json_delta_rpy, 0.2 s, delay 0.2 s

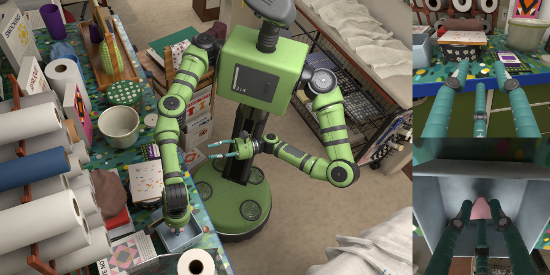R 621 -72 1041, 0 0 -100, -5 -100 0, 28. L 333 -65 1079, 57 -82 0, -71 -49 50, 40. Camera 949 100 2055, -56 -17 -81, -37 93 6

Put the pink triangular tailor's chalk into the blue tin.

{"right": {"position": {"x": -0.2, "y": 0.2, "z": -4.4}, "grip": 0.22}, "left": {"position": {"x": 0.3, "y": 0.4, "z": 0.0}}}
